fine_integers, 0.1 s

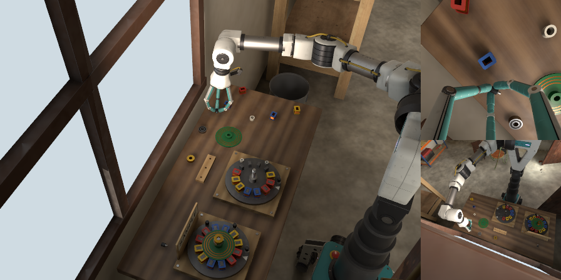R 727 -202 24, 7 3 -100, -44 90 0, 6, tips 0 -4 199, 11 6 199, -11 6 199. Base. Camera 147 951 1386, 30 -56 -77, -89 -46 0
72686,-20211,2384,-6950,29819,256,641,0,-445,19902,1078,603,19868,-1063,560,19948,0,0,0

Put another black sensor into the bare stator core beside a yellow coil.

68703,-17645,4090,-11332,27203,1329,0,0,68,19704,283,192,19600,-101,93,19595,12,5,3
